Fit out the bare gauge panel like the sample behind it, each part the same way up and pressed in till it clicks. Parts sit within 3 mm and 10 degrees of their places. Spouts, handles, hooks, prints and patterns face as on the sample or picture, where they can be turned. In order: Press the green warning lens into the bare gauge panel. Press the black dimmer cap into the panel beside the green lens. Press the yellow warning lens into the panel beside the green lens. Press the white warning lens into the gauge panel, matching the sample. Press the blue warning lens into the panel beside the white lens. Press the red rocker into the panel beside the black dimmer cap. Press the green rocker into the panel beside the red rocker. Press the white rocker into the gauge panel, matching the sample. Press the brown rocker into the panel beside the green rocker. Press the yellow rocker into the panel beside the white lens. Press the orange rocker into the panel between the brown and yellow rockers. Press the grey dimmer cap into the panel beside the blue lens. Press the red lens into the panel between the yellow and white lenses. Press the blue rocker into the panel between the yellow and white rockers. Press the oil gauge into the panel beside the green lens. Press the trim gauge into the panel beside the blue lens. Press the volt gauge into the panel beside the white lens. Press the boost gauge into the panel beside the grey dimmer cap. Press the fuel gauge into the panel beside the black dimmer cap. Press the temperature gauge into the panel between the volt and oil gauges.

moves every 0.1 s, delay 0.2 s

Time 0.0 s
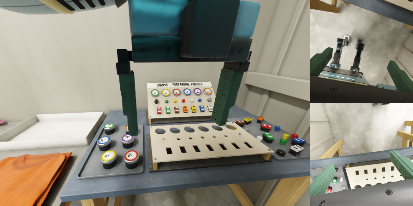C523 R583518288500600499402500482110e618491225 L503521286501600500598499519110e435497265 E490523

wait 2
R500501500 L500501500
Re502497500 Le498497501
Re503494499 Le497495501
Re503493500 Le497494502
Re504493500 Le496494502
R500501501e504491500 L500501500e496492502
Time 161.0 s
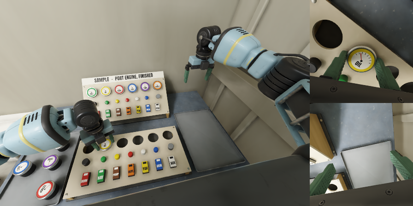C544 R551588387500600500598500518110e585543318 L438628316499600500581501558057e377574269 E489544

hold
hold
hold
L500500499500500500511
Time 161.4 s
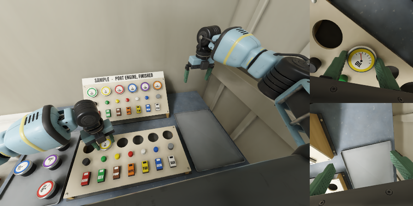C544 R551588387500600500598500518110e585543319 L438628317499600500581501558057e377574269 E489544

hold
hold
hold
L500500500
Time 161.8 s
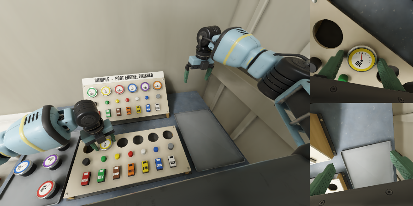C544 R551588387500600500598500518110e585543319 L438628316499600500581501558068e377574269 E489544

L498493500
L495483499
L483482495500500500503
L468487490
L457494487500500499500
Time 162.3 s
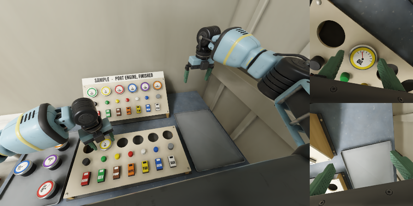C544 R551588387500600500598500518110e585543319 L437624316499600500581501558068e376572269 E489544

L453498486
L452500486
L452500487
L452500487
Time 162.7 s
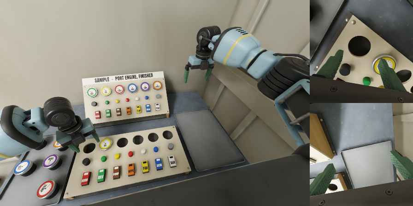C544 R551588387500600500598500518110e585543319 L420621311500600500581500558071e365568256 E489544

L452501486e483486464
L453503486500499500500e486486466
L455505487
L464511490
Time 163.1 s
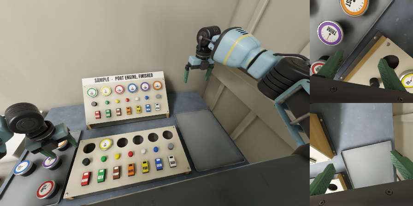C544 R551588387500600500598500518110e585543319 L398621305500600500582500558071e357563239 E489544

L475515493
L487515496
L495511499
L500507500
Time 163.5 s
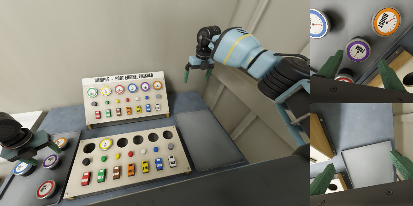C544 R551588387500600500598500518110e585543319 L382625300500600500581500558071e353561229 E489544

hold
L500500500
hold
hold
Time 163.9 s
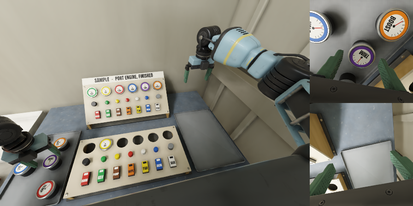C544 R551588387500600500598500518110e585543319 L381628300500600500581500558071e353561228 E489544

L501503500
L502508499
L502510499
L501509500500499500472
L500506500
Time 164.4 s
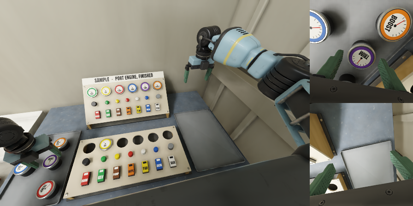C544 R551588387500600500598500518110e585543319 L381630299500600500581500558071e354562228 E489544

hold
hold
hold
L500493500
L500482500500501500500
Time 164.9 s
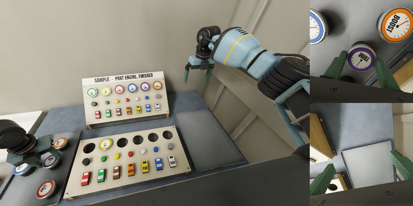C544 R551588387500600500598500518110e585543319 L381632299500600500581500559057e354563229 E489544

L501468501500507500500
L505460501500515500500
L518464504500525500500
L534474508500532500500e504497522
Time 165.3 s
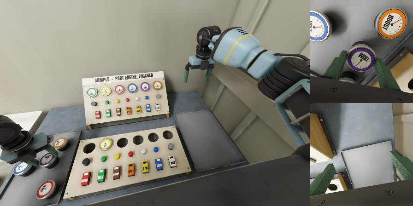C544 R551588387500600500598500518110e585543318 L382624299500600500583500556057e353560228 E489544

L544486512500535500500
L547494513500536500500
L548498512500536500500
L549499511500536500500
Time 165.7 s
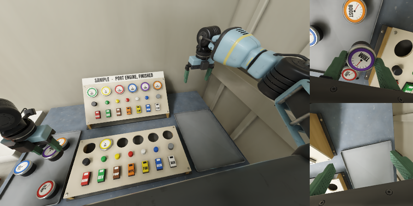C544 R551588387500600500598500518110e585543319 L395612303500600500599500514057e355559236 E489544

L549500511500536499500
L548500512501536499500e522504538
L547500513501535500500e524502538
L548500512500535500500e528502537
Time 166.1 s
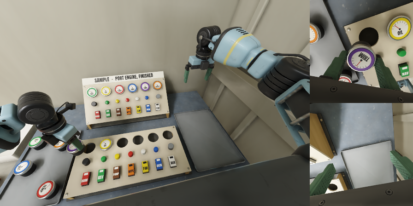C544 R551588387500600500598500518110e585543319 L416612308500600500591500460057e363563253 E489544

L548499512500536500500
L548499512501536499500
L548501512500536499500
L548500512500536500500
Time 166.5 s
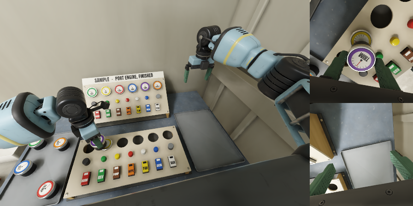C544 R551588387500600500598500518110e585543319 L438612314500600500557500418057e375564270 E489544

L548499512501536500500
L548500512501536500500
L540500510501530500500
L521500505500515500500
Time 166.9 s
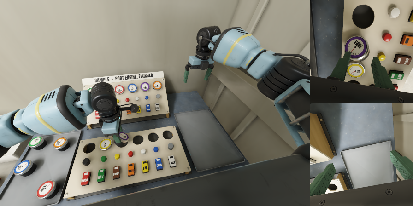C544 R551589387500600500598500518110e585543319 L459612319500600500505500400043e391565283 E489544

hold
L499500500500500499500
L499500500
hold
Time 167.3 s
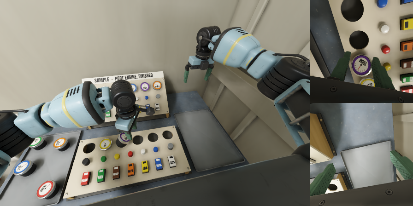C544 R551589387500600500598500518110e584543319 L470612322499600500478500402043e401564289 E489544

L500500500500500500530
L499501501500497503500
L497503503499492508500
L496505505498489512500
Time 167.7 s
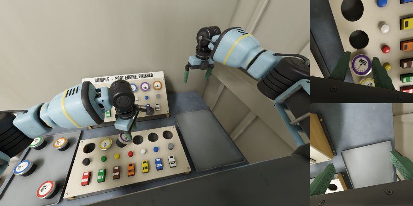C544 R551589387500600500598500518110e585543319 L470612322500600500478500402047e400564289 E489544

L496505505498487513500e520486510
L495505504499487514500e520482510
L494505503499487514500e521481510
L494506502498486514500e523480509
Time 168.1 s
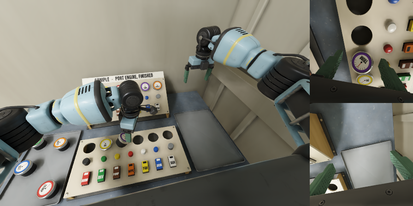C544 R551589387500600500598500518110e585543319 L468614324485599496493495400073e407561292 E489544

L494504502498486514500e524478508
L494503501498487514500e525480506
L494504499498487514500e525487505
L494503499499487514500e526489504
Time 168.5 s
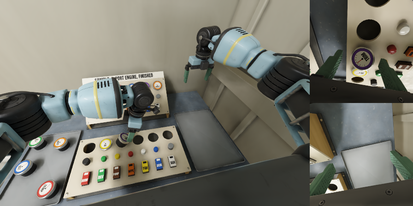C544 R551588387500600500598500518110e585543319 L466616325466593488515493401073e417552296 E489544

L494504498499487514500e527489503
L495503498499487513500e526494502
L495502498499488512500e522503501
L497501498499491509500
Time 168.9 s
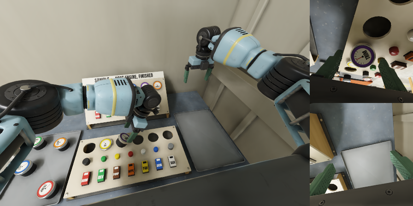C544 R551588387500600500598500518110e585543319 L464618324450584478536496407073e429547298 E489544

L499501499
hold
hold
L500501499
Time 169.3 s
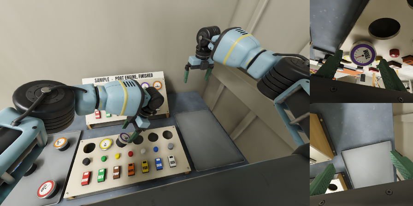C544 R551589387500600500598500518110e584543319 L462618323444577469548500412073e435548298 E489544

L498504497
L496508495
L495508495
L495506497
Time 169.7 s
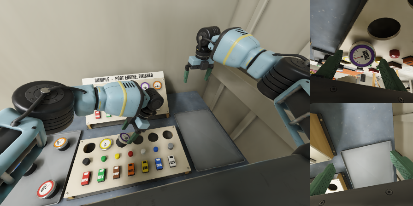C544 R551589387500600500598500518110e584543319 L462620323444577470548500412073e434549298 E489544

L497504499
L499503499500500500470
hold
hold
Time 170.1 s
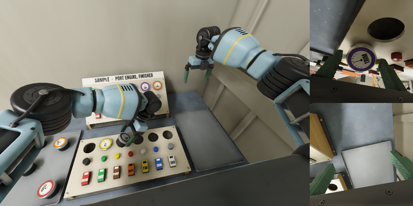C544 R551589387500600500598500518110e585543319 L460622321444577470548500412073e432550298 E489544

hold
L500499500
L500495500
L500489500500501499500
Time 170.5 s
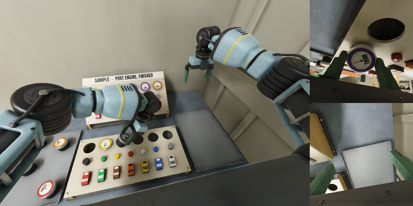C544 R551589387500600500598500518110e585543319 L460622321444577470548501412057e432550298 E489544

L502482501501506496500
L506477503503511492500
L519480506505517487500e490477499
L533487508505523482500e495482499
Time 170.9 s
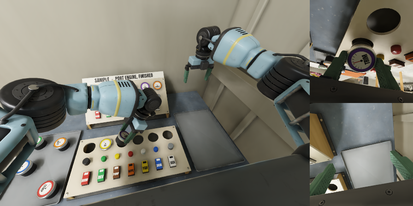C544 R551589387500600500598500518110e584543319 L461617322445580474542500409057e430547298 E489544

L542494508504525480500e498492499
L544499508502525480500e499500500
L543504507500525480500e498507501
L540507505498524480500e496512501
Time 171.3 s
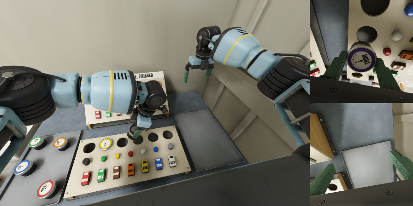C544 R551588387500600500598500518110e585543319 L475611325464593496509500400057e427540297 E489544

L530509504497522482500e493514499
L520512502497519484500e490516499
L511511501497513489500
L504508500498508493500
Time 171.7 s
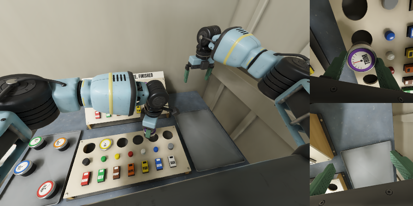C544 R551588387500600500598500518110e585543319 L490615327491600502473499404057e426544298 E489544

L501503500499504497500
hold
hold
hold
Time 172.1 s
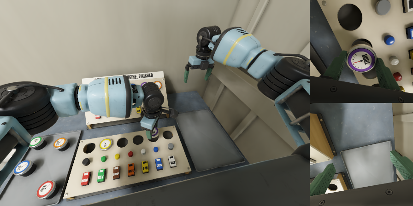C544 R551588387500600500598500518110e585543319 L492618327500600500463500407057e423548297 E489544

L501503499
L502505498
L502506499
L501507500
L500511500
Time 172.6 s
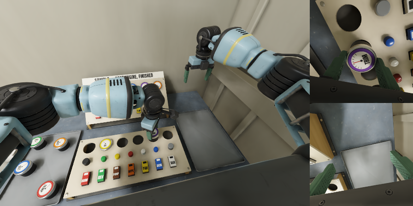C544 R551588387500600500598500518110e585543319 L493619327500600500463500407057e424549297 E489544

L500515500
L500517500
L500517499
L500517499
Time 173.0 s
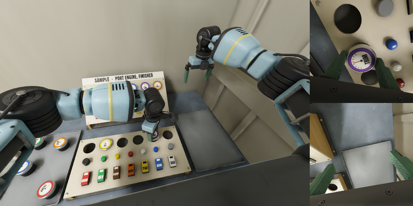C544 R551588387500600500598500518110e585543319 L493624327500600500463500407057e424552297 E489544

L500516499
L500517499
hold
hold
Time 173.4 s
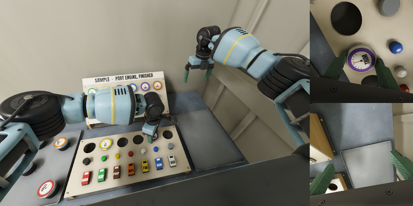C544 R551588388500600500598500518110e585543319 L493628328500600500463500407057e425555298 E489544

hold
L500508499
L499500499e499497500
L499499499e499495500
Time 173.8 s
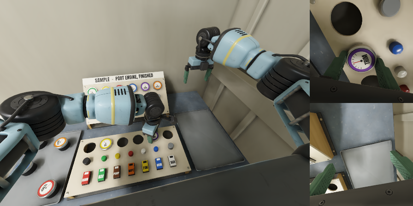C544 R551589387500600500598500518110e585544319 L493628328500600500464500407057e425555298 E489544

L500498499
hold
hold
L500500500500500500500
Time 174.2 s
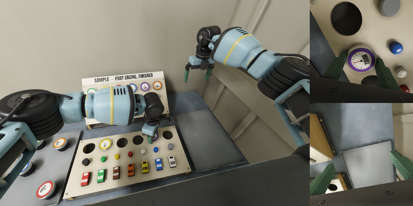C544 R551588387500600500598500518110e585543318 L493627327500600500464500407057e424554297 E489544

hold
hold
hold
L500500500500500500510
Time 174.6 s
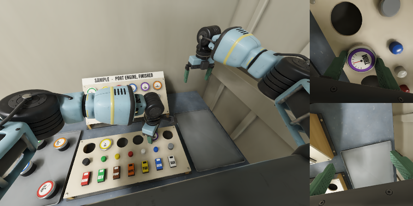C544 R551588387500600500598500518110e585543319 L493628327500600500464500407057e424554297 E489544

hold
hold
hold
L500500500
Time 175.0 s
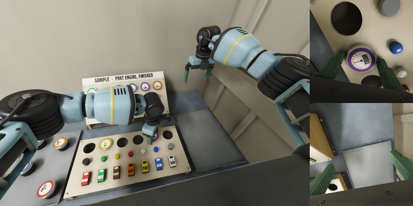C544 R551588387500600500598500518110e585543319 L493628327500600501464500407067e424554297 E489544

L498493499
L494483498499500500503
L481482495
L465488491500499500500
L455494489500498500500
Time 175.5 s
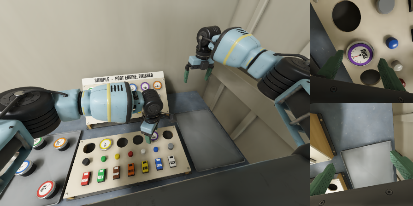C544 R551588387500600500598500518110e585543319 L491623326500600500463500407070e423552297 E489544

L451498488e454493486
L450500487499499500500e454493483
L450500487499499500500e455495479
L450500487499499500500e457497476
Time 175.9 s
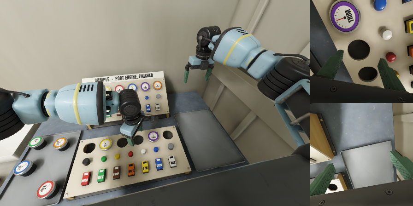C544 R551588387500600500598500518110e585543318 L471620321500600500465500406070e405548292 E489544

L450500488499499500500e459497473
L451501488500498500500e460498471
L451500488500498500500e462497468
L450500487e465498466
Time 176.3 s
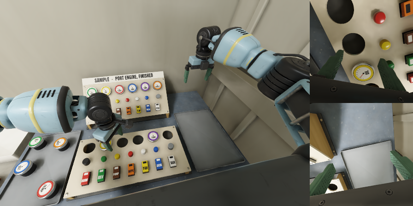C544 R551588387500600500598500518110e585543319 L449620316500600500467500406070e385546282 E489544

L450499488500499500500e468498464
L451501488e470499463
L451500488499499500500
L450500489500498500500
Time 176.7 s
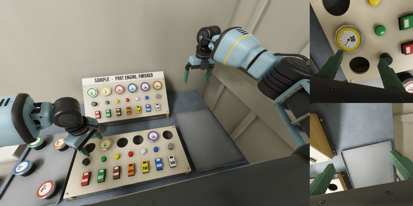C544 R551588387500600500598500518110e585543319 L427620310500600500469500405070e369545266 E489544

L450500489
L451500488500499501500
L451500488
L450500489500499500500e489499465
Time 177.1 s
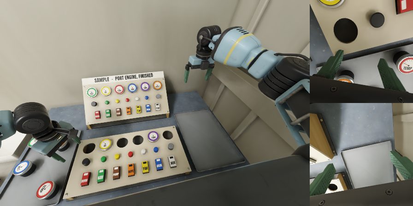C544 R551588387500600500598500518110e585543318 L404620305501600500471500404070e358546248 E489544

L450501489500498500500e491499466
L451500489e493501468
L451501488500499500500e495502472
L451502489500498500500
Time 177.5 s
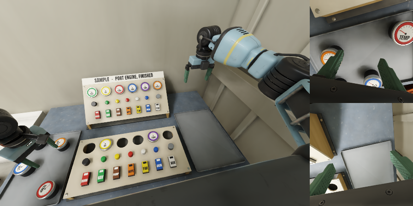C544 R551588387500600500598500518110e585543318 L382620300500600500473500404070e353546232 E489544

L452505489
L462509492500499501500
L474515494
L486515497
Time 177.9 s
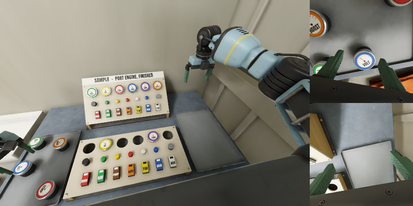C544 R551588387500600500598500518110e585543318 L361621294501600500475500403070e351547221 E489544

L495512499500499500500
hold
L500502500
hold
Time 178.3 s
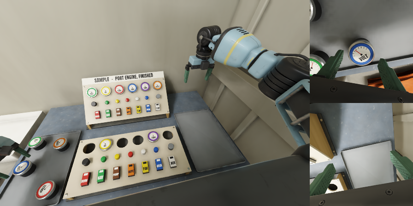C544 R551588387500600500598500518110e585543318 L356627293500600499475500403070e351548219 E489544

hold
L501505500
L502510500
L502511500
L501509500
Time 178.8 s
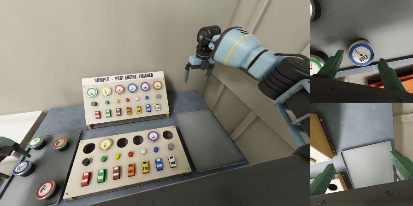C544 R551588387500600500598500518110e585543318 L356628293500600500476500403070e351549220 E489544

L500505500
L499502500
hold
L500500500500500500472
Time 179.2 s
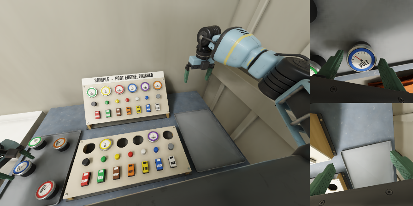C544 R551588387500600500598500518110e585543318 L356632293500600500475500403070e351550221 E489544

hold
hold
hold
L500498500
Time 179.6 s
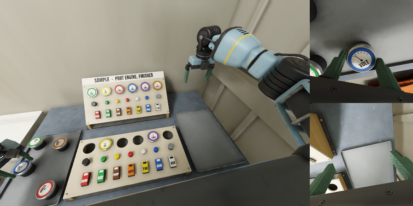C544 R551588387500600500598500518110e585543318 L356632293500600500475500403057e351550221 E489544

L500489500
L501477500500499500500
L503465501500497500500
L509458503500494500500
